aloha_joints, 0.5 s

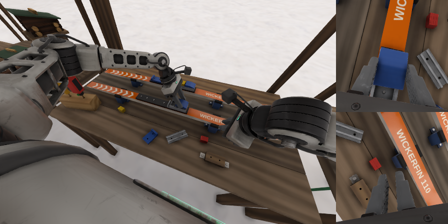R joints 65 39 -74 137 -130 91 11, 371 -69 192, 45 22 -87, 88 -25 39, 13. L joints 83 44 -98 91 -73 56 -50, 481 115 125, 1 -50 -87, -100 -3 0, 43. Torso joints 471. Base. Head 23 52. Camera 110 29 518, 57 24 -78, 39 -92 0
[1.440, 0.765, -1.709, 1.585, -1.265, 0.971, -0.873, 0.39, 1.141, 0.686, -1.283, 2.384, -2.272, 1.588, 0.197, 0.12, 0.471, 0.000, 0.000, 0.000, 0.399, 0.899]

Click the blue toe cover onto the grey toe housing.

[1.392, 0.742, -1.716, 1.539, -1.278, 0.938, -0.907, 0.27, 1.141, 0.686, -1.282, 2.377, -2.270, 1.584, 0.192, 0.12, 0.471, 0.000, 0.000, 0.000, 0.399, 0.898]
